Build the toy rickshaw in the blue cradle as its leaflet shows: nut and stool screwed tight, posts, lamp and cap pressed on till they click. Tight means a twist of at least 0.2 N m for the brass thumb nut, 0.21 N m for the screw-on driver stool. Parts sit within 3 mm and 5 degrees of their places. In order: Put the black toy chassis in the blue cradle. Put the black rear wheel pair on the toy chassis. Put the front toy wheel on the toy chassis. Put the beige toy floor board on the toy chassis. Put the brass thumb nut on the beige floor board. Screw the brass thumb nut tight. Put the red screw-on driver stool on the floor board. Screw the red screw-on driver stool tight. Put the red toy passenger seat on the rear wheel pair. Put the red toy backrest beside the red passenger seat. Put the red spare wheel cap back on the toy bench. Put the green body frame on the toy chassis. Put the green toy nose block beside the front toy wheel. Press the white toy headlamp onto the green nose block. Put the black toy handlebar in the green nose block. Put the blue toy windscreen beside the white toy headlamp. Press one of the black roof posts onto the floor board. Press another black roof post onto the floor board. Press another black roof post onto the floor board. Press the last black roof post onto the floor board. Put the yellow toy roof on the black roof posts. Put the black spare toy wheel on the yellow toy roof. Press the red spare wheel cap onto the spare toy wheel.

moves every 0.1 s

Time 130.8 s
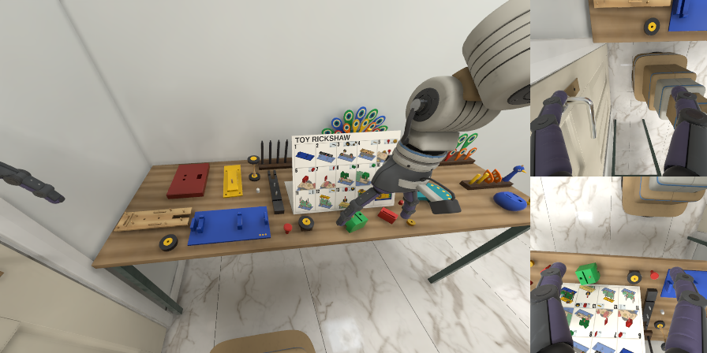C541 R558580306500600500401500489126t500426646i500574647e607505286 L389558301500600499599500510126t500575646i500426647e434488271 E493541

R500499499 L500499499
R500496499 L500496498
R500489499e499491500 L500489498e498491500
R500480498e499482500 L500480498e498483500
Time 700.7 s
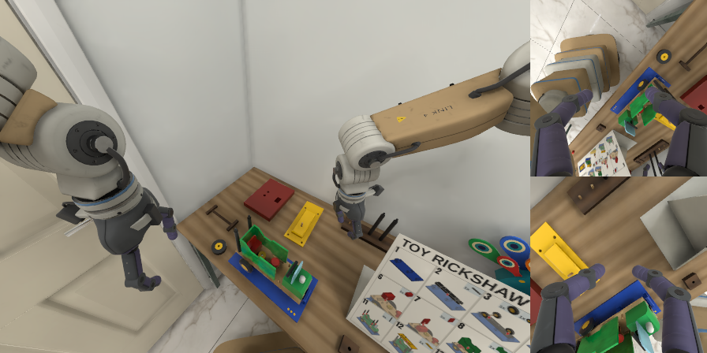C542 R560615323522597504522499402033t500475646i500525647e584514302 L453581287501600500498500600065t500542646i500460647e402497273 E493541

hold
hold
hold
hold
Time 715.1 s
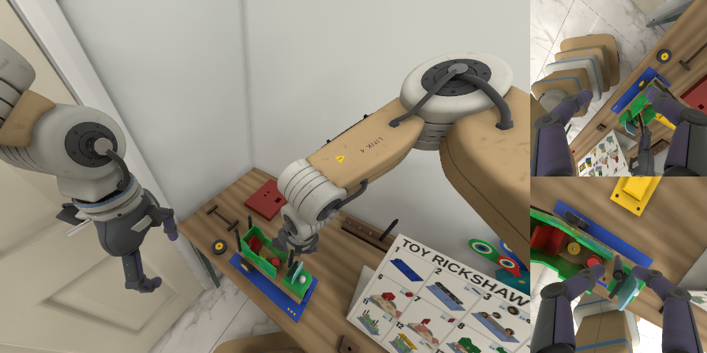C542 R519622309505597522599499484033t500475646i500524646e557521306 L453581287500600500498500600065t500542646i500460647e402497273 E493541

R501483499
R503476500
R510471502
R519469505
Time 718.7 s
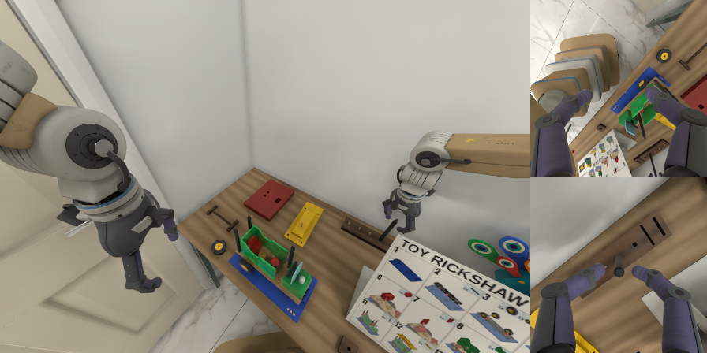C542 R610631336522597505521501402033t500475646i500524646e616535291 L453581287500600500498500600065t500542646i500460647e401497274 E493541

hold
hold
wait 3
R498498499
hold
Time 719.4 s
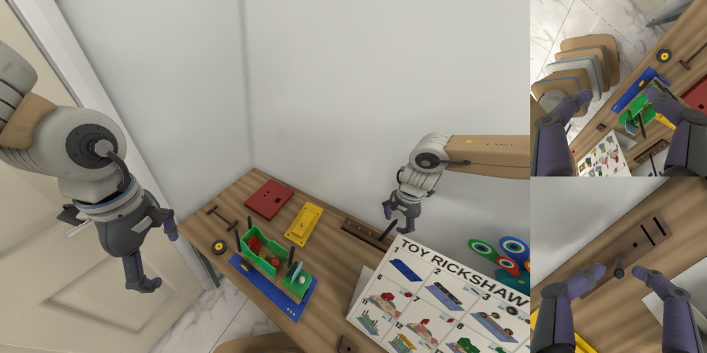C542 R610631336522597506521501402033t500475646i500524646e616535291 L453581287500600500498500600065t500542646i500460647e401497274 E493541

R498498498
hold
hold
R500497499
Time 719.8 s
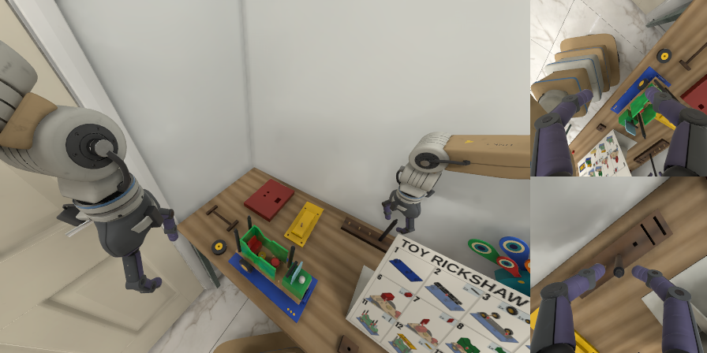C542 R610631336522597506521501402033t500475646i500524646e616535291 L453581287500600500498500600065t500542646i500460647e401497274 E493541

R501497500
hold
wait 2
Rt500504500i500496500
hold
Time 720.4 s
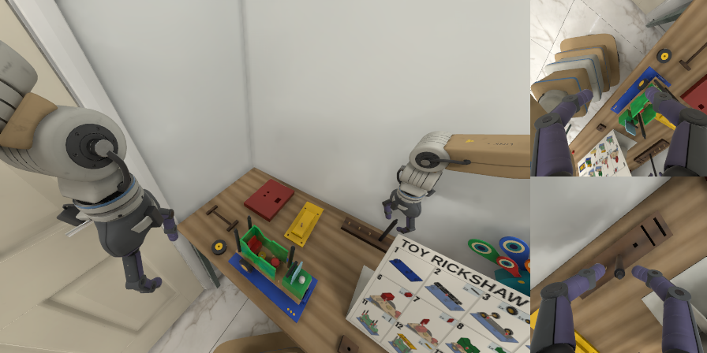C542 R611631336522597506521501402031t500476646i500524646e616535291 L453581287500600500498500600065t500542646i500460647e401497274 E493541

R500499498t500504500i500496500
Rt500504500i500496500
Rt500504500i500496500
R499498499t500504500i500496500
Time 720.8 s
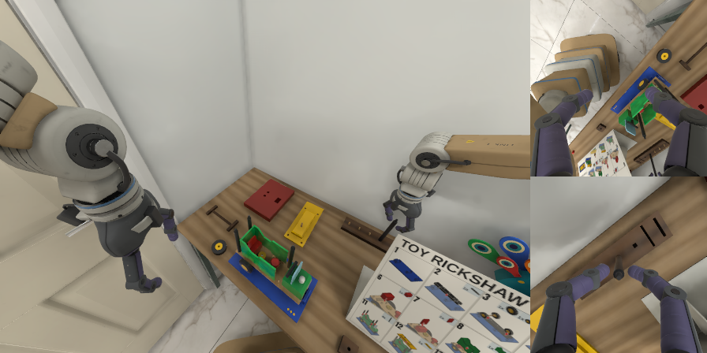C542 R611631336522597505521501402021t500481646i500519646e616535291 L453581287500600500498500600065t500542646i500460647e401497274 E493541

Rt500504500i500496500
Rt500504500i500496500
Rt500504500i500496500
Rt500504500i500496500
Rt500504500i500496500
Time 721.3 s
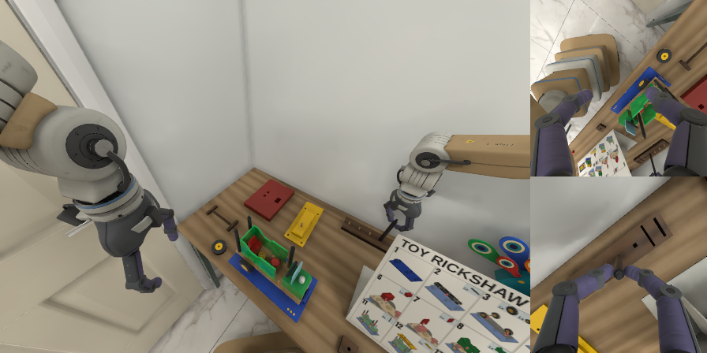C542 R611631336522597506521501402011t500487646i500514647e616535291 L453581287500600500498500600065t500542646i500460647e401497274 E493541

Rt500511495i500483492
Rt500523487i500466480
Rt500531479i500456466
Rt500530480i500457468
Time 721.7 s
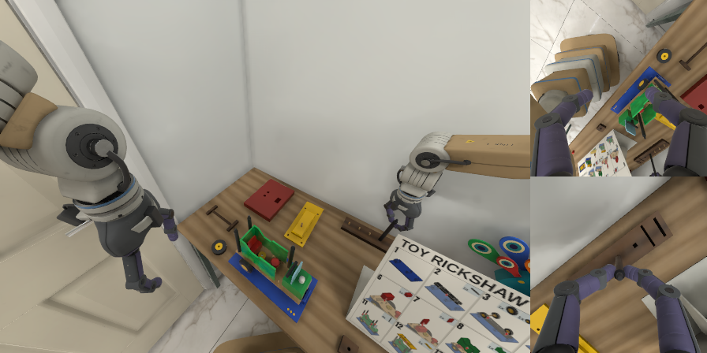C542 R611631336522597505521501402006t500490645i500512646e616535291 L453581287500600500498500600065t500542646i500460647e401497274 E493541

Rt500530481i500456468
hold
hold
R499493499
R498486498
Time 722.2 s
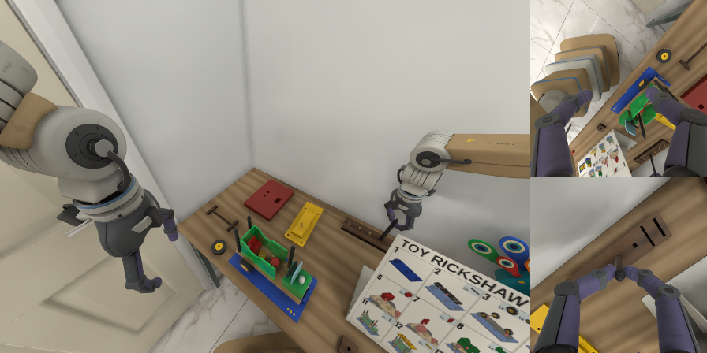C542 R611630336522597506521501402006t500490645i500512645e616535291 L453581287500600500498500600065t500542646i500460647e401497273 E493541

R496475497
R492466496
R486456493
R479448491e492467497
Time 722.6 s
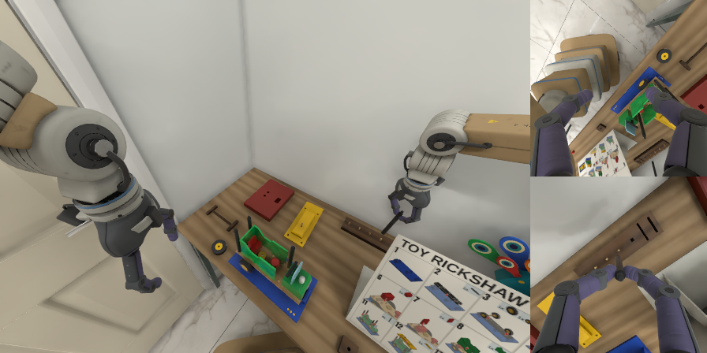C542 R607615335522597506521502402006t500490644i500512645e617529289 L453581287500600500498500600065t500542646i500460647e401497273 E493541

R475444490499500500500e484455497
R473444488e480453496
R469449486499498500500e480457494
R465457484499494500500e479463494
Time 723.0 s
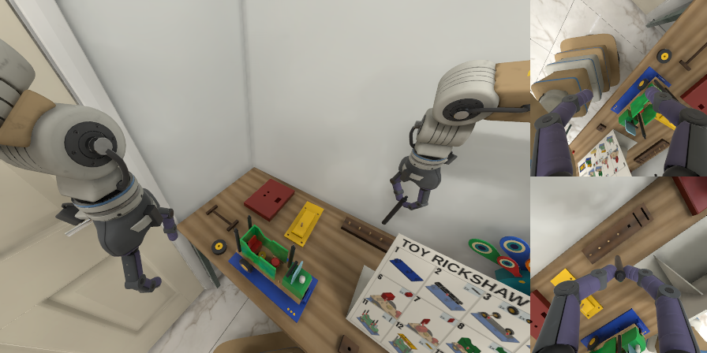C542 R595594330522597507524502403005t500490644i500512645e612511286 L453581287500600500498500600065t500542646i500460647e401497273 E493541

R458470481498488501500e477467495
R450483479497483502500e476475499
R443492476497479502500
R441497474498477502500
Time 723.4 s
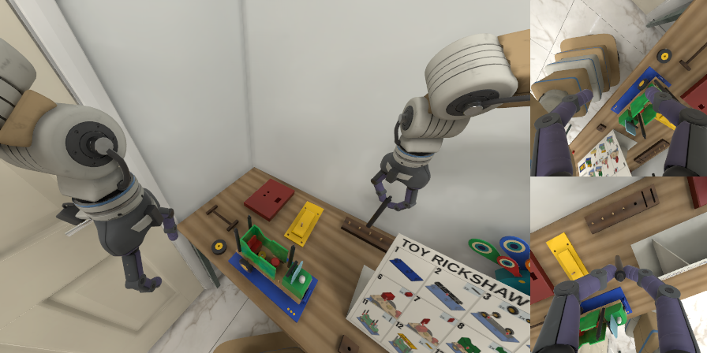C542 R575588323518598510547500412005t500490644i500512645e603500285 L453581287500600500498500600065t500542646i500460647e401497274 E493541

R441499474499477501500
R441499474499477501500
R440499474499476501500e462489509
R440499473499476502500e460489507
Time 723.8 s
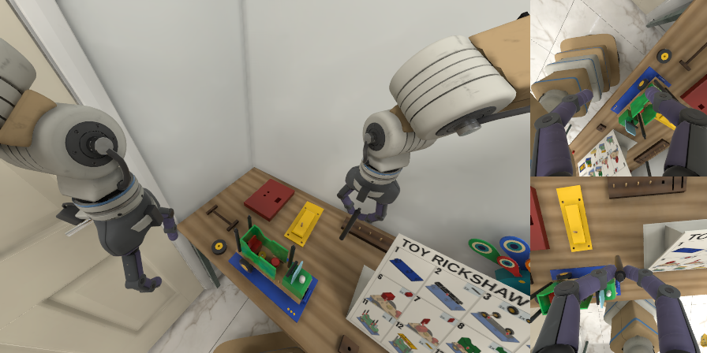C542 R551588313514598515573500432005t500490644i500512645e590495289 L453581287500600500498500600065t500542646i500460647e401497273 E493541

R440499474499476501500e458494508
R441499474500476501500
R440500474500476501500
R443500474501477500500
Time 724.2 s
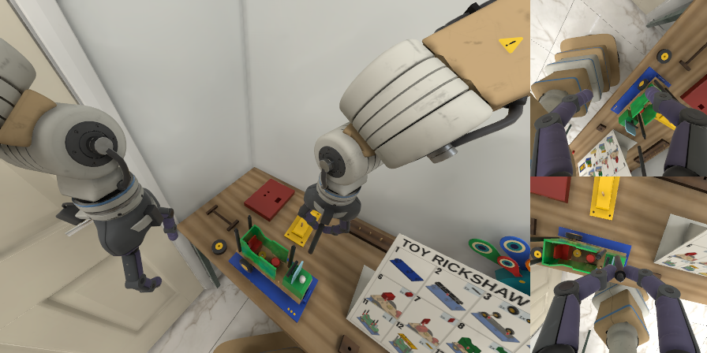C542 R527588304509598519591500459005t500490644i500512645e572492291 L453581287500600500498500600065t500542646i500460647e402497274 E493541

R445504475501478500500
R451510478501480500500
R465524484501485500500
R479538490501491500500e466522509
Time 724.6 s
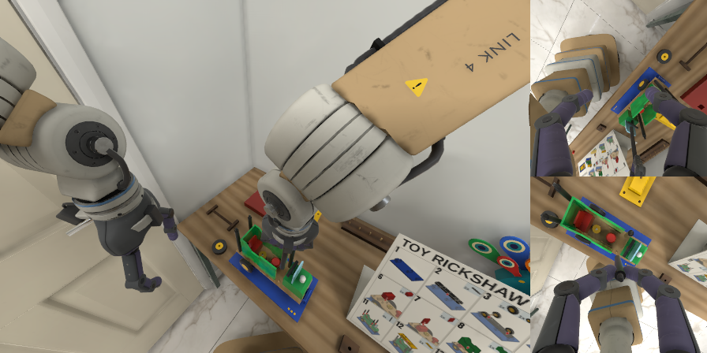C541 R510595297505597522599499483005t500490644i500512645e552495291 L454581287500600500498500600065t500542646i500460647e402497274 E493541

R492547496500496501500e473529514
R499548498e479532515
R502537499
R502524499
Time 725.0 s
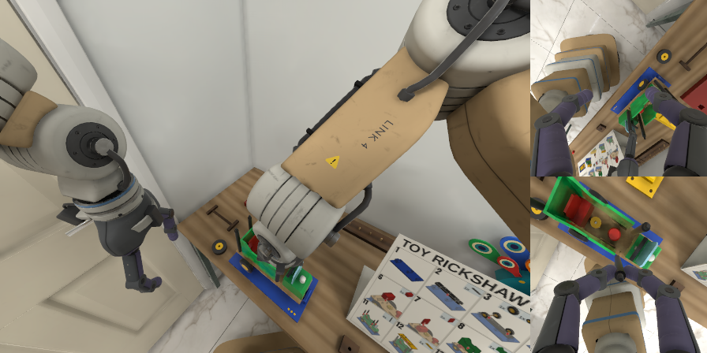C542 R508612296504597522599499485005t500490644i500512645e542506296 L453581287500600500498500600065t500542646i500460647e402497274 E493541

R502510499
hold
R501499499
hold
hold
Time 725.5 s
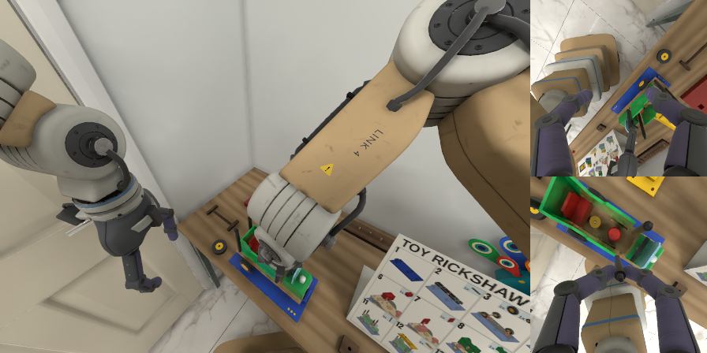C542 R508614296504597522599500485005t500490644i500512645e541508297 L453581287501600500498500600065t500542646i500460647e402497274 E493541

R502500500
R503502501
R504504503500500499500
R504505504499500498500t500528482i500456467
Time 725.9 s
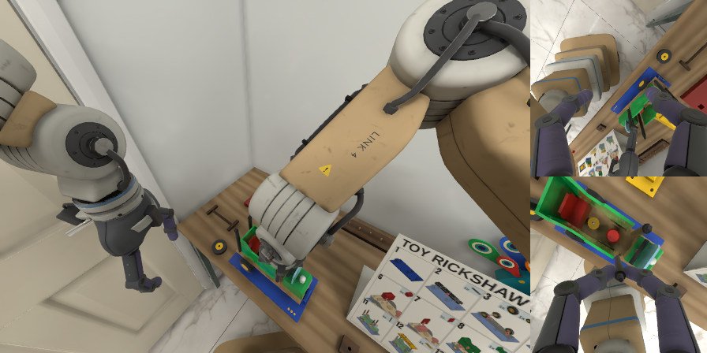C542 R509616298505597522599499485005t500490644i500512645e541509297 L453581287501600500498500600065t500542646i500460647e402497274 E493541

R504505503
R503504501
hold
hold
hold
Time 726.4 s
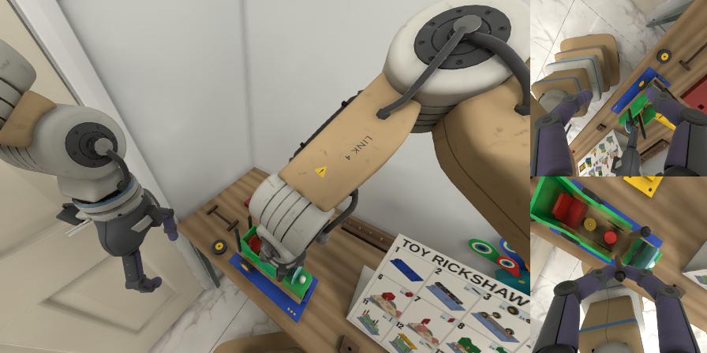C542 R510617298506598521599498485005t500490644i500512645e542511298 L453581287501600500498500600065t500542646i500460647e402497274 E493541

hold
hold
R502499500
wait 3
R501499498
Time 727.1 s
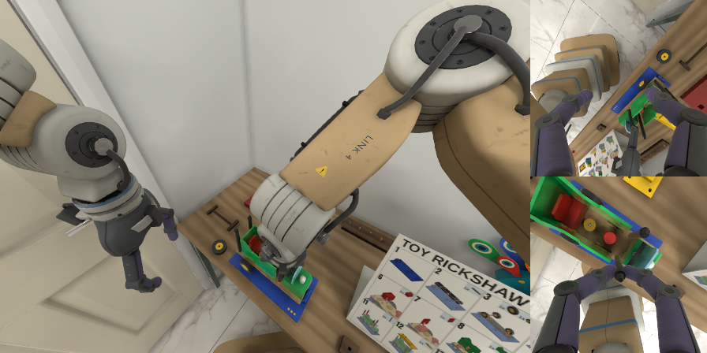C542 R510617298506598521599498485005t500490644i500512645e542511298 L453581287501600500498500600065t500542646i500460647e402497274 E493541

R501499498500500499500
R500499498
hold
hold
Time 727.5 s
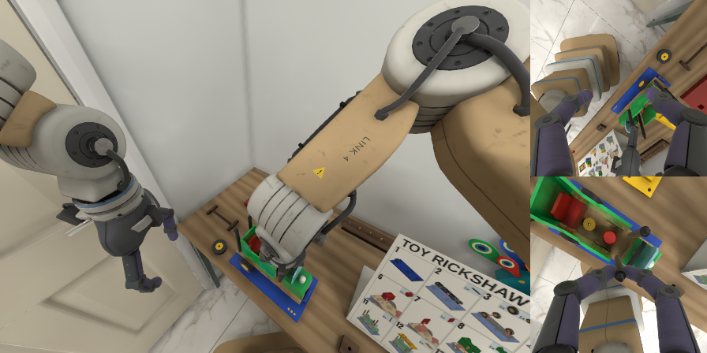C542 R510617298507598521599497485005t500490644i500512645e541511298 L453581287501600500498500600065t500542646i500460647e402497274 E493541

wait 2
R501500499
hold
R501501499
hold
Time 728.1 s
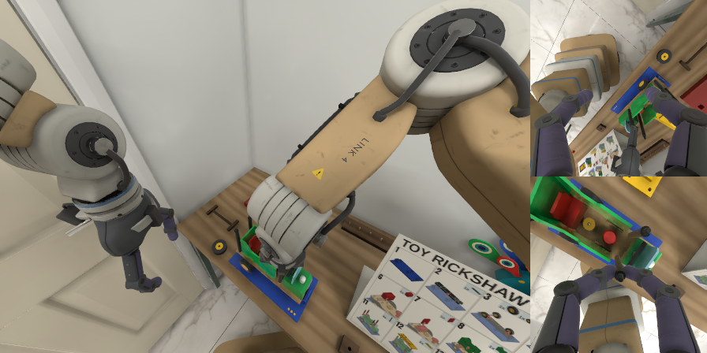C542 R510618298507598521599497485005t500490644i500512645e541511298 L453581287501600500498500600065t500542646i500460647e402497274 E493541

R501501499
R501501499
R501501499
R501501499
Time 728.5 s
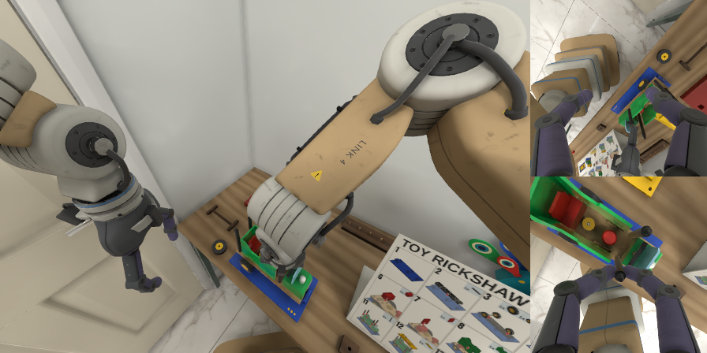C542 R510619298507598521599497485005t500490644i500512645e541512298 L453581287501600500498500600065t500542646i500460647e402497274 E493541

R501502499
R501503498
R501504499
R501504499
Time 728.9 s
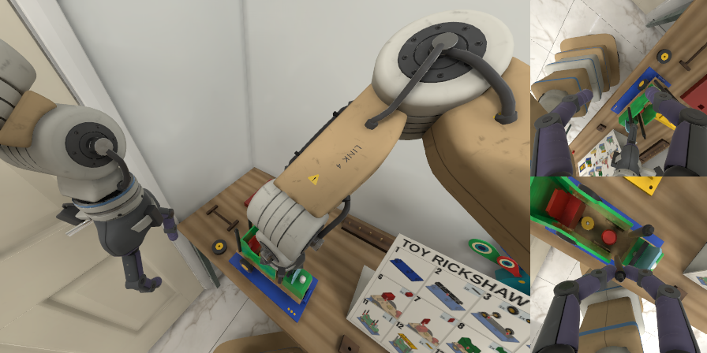C542 R510621298507598521599497485005t500490644i500512645e540513299 L453581287501600500498500600065t500542646i500460647e402497274 E493541

R501503499
R501503499
R501503499
R501502499
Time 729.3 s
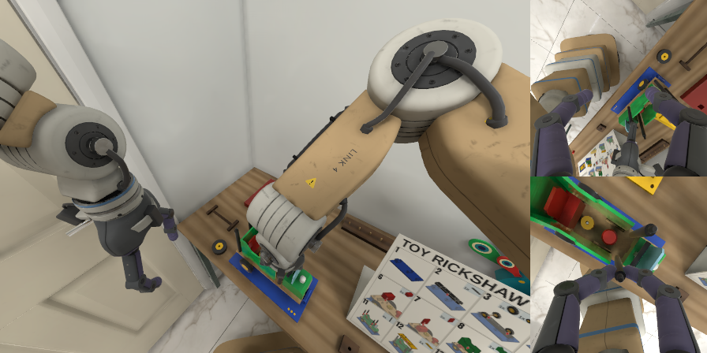C542 R510622298506598521599497485005t500490644i500512645e540515299 L453581287501600500498500600065t500542646i500460647e402497274 E493541

R501499499
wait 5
Rt500522488i500464477
Rt500508497i500486495
Rt500499500i500501500
R502499499t500497500i500503500
Rt500496500i500505500
Rt500488500i500511500
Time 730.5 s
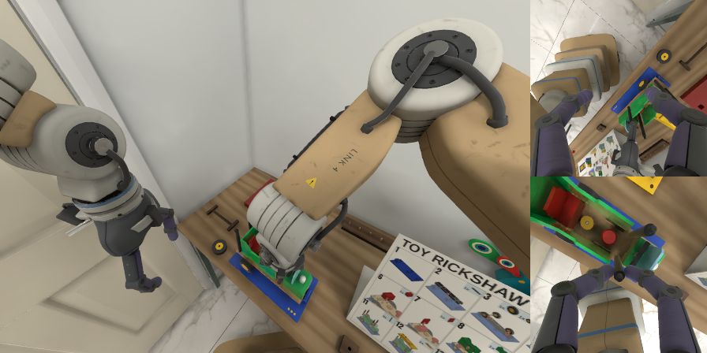C542 R510622298507598521599497485012t500486645i500515646e540515299 L453581287501600500498500600065t500542646i500460647e402497274 E493541

Rt500486500
Rt500491501i500507501
Rt500498501
hold
Rt500501500
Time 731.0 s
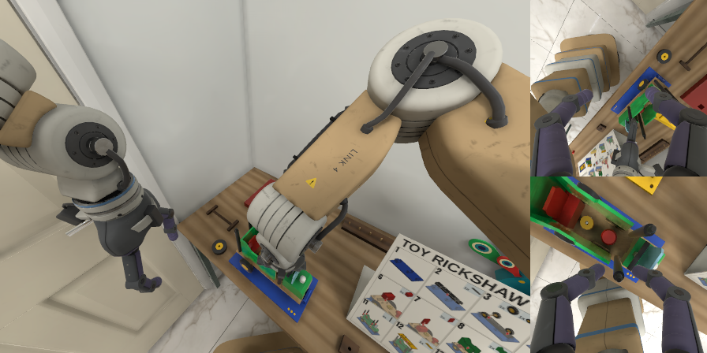C542 R510622298507598521599497485033t500475646i500525647e540515299 L453581287501600500498500600065t500542646i500460647e402497274 E493541

hold
R501498499
R501494499
R501489499
R501481500
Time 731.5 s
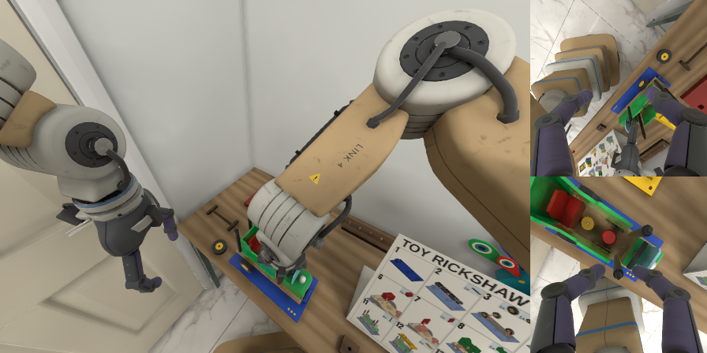C542 R510619298506598521599497485033t500475646i500525647e540513299 L453581287501600500498500600065t500542646i500460647e402497274 E493541

R504476502500502501500t500497500i500503500
R512477510498506502500
R520482520495511503500t500494500i500505500
R530488531493516505500t500494500i500506500
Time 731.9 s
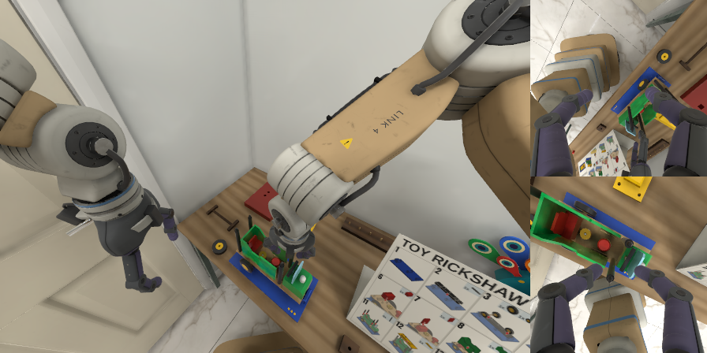C541 R516611304505599516597499475041t500471646i500528647e551508300 L454581287501600500498500600065t500542646i500460647e402497274 E493541

R537493538492520506500t500495500
R540496541491521505500t500493500i500507500
R537496537491520504500t500495500
R527497528494516503500t500494500i500506500
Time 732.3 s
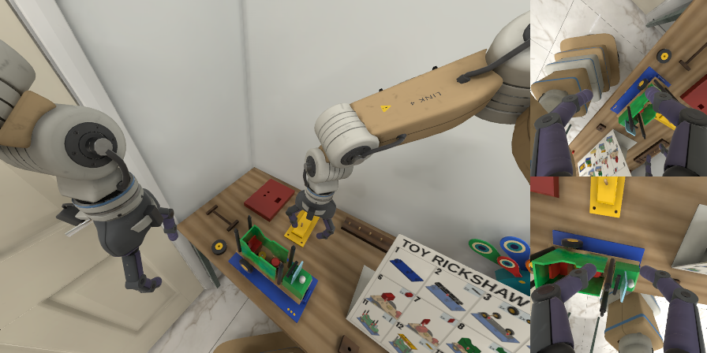C542 R530610319500600503585501448055t500464646i500535647e573510303 L453581287500600500498500600065t500542646i500460647e401497273 E493541

R518497518496511501500t500497500
R509498509498505500500
hold
hold
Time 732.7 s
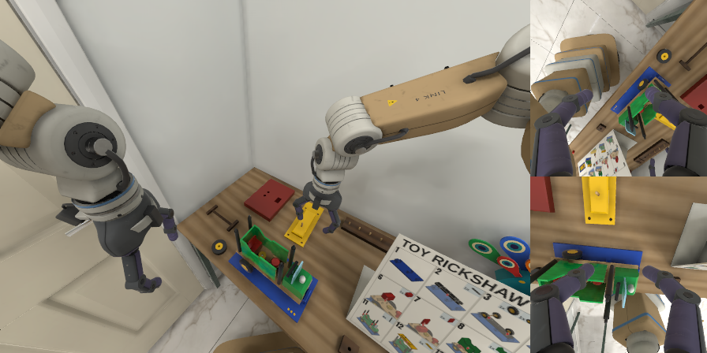C542 R534609323500600500582500442060t500461646i500538647e578511303 L453581287500600500498500600065t500542646i500460647e402497273 E493541

hold
hold
hold
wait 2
B503503500
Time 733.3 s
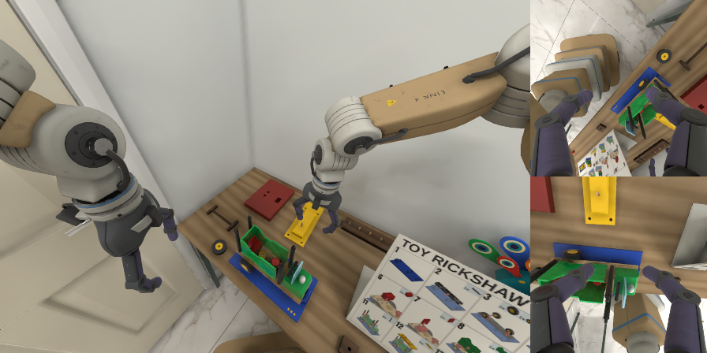C542 R534609323500600500582500442060t500461646i500538647e578511303 L453581287500600500498500600065t500542646i500460647e402497273 E493541

B511510500
B521520500
R496499501 B527526500
B528527500
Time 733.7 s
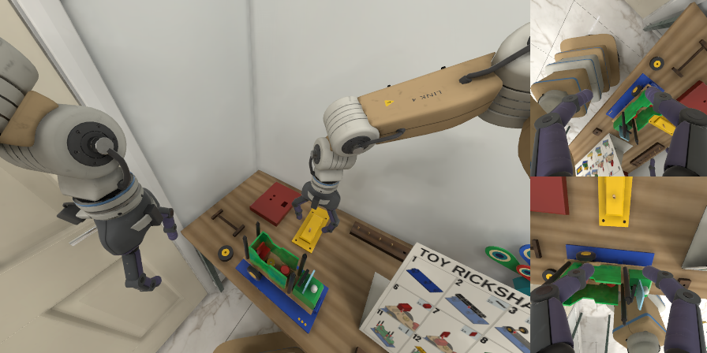C541 R533610323500600500582500443060t500461646i500538647e578512302 L453581287500600500498500600065t500542646i500460647e402498272 E493541

B523522500
B513512500
hold
hold
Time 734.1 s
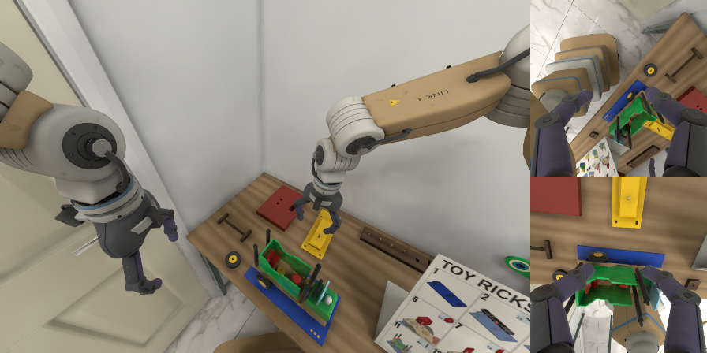C542 R534609322500600500582500443060t500461646i500538647e579511302 L454581286500600500498500600065t500542646i500460647e402497273 E493541

hold
hold
R502505505 L498500501
R508512508
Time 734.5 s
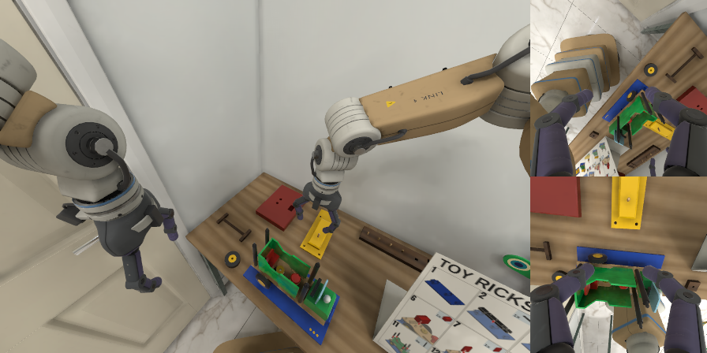C542 R535611324500600500582500443060t500461646i500538647e578512303 L454581287501600500498500600065t500542646i500460647e402497273 E493541

R515523513
R520531519e509530510
R523537524e511539511
R525540525e510541509
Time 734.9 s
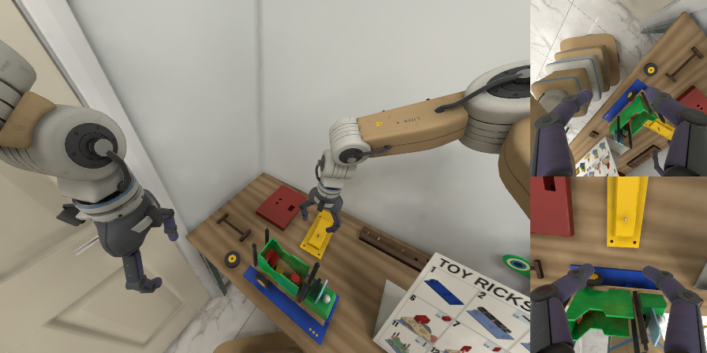C542 R543625332500600499582500443060t500461646i500538647e581523306 L454581287500600500498500600065t500542646i500460647e402497273 E493541

R526541525e508540507
R525540525e504537505
R525539525e500537504
R523536522501500499500e496537503
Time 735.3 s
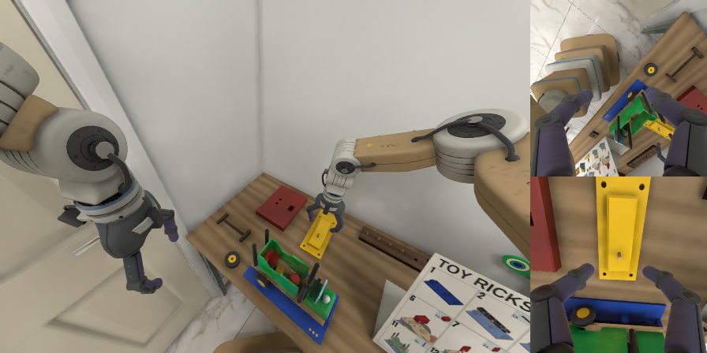C542 R553642342500600499582500442060t500461646i500538647e583539308 L454582287500600500498500600065t500542646i500460647e402498274 E493541

R517527518
R510518511
R505507506
hold
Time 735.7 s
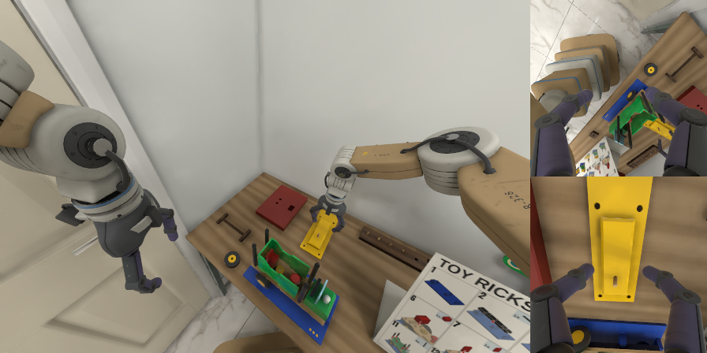C542 R557648346500600499582499443060t500461646i500538647e582546309 L454581287500600500498500600065t500542646i500460647e402497273 E493541

hold
hold
hold
R499503499
R498509499
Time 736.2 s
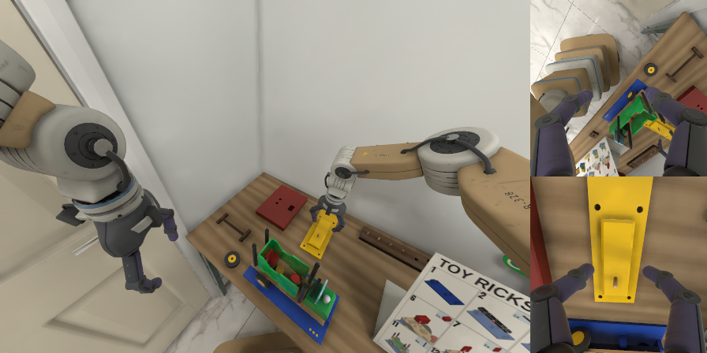C542 R557649347500600500582500442060t500461646i500538647e582546309 L454581287500600500498500600065t500542646i500460647e402497273 E493541

R497515499500501500500
R497517500
R499516500
R499514499
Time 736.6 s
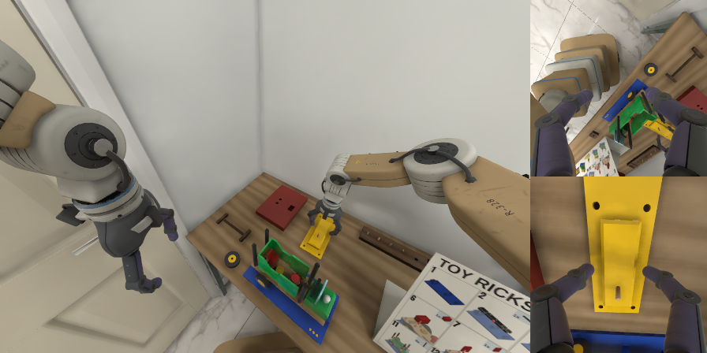C542 R556656347500600500581499442060t500461646i500538647e578552309 L454581287500600500498500600065t500542646i500460647e402497273 E493541

R500509498
R500505498e498511498
R500502498
hold
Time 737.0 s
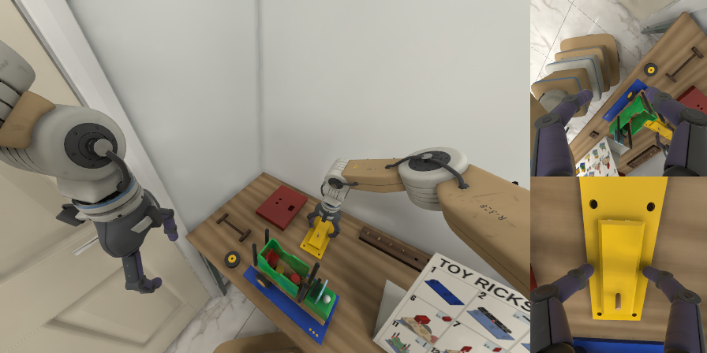C542 R556659347500600500581500442060t500461646i500538647e578556308 L454581287500600500498500600065t500542646i500460647e402497273 E493541

hold
Rt500505500i500495500
hold
Rt500505500i500495500
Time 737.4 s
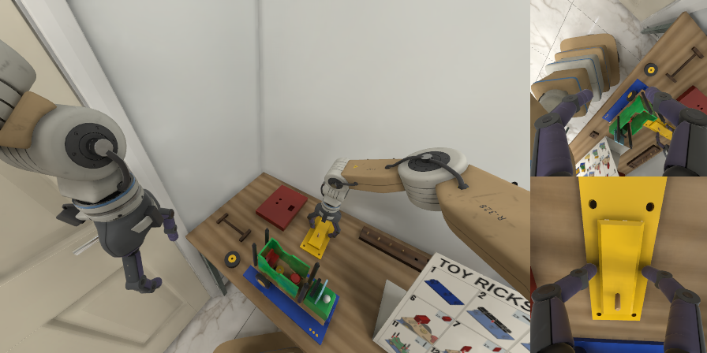C542 R556659347501600500581499442055t500465646i500536647e577556308 L454581287500600500498500600065t500542646i500460647e402497273 E493541

Rt500505500i500495500
Rt500505500i500495500
Rt500505500i500495500
Rt500499500i500495500
